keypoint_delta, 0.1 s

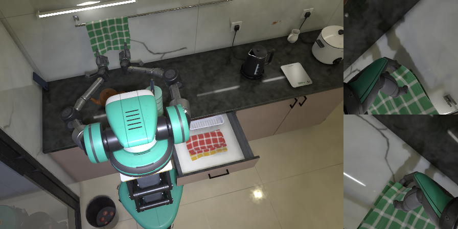R -312 1314 1330, -15 -34 93, -5 94 34, 41, tips 15 19 125, 24 74 125, 6 75 125, -10 40 66, -22 40 59. L -495 1320 1282, -24 -41 88, 11 -91 -39, 40, tips 15 -19 124, 24 -75 125, 6 -74 125, -10 -40 66, -21 -39 60. Base. Camera 2518, -1 85 52, 100 1 0

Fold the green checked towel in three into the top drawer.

R499501501500509502500493497t500504500i500495500m500495500r500500500l500500500 L499501502500507502502494496t500497500i500504500m500505500r500500500l500500500 B500500500
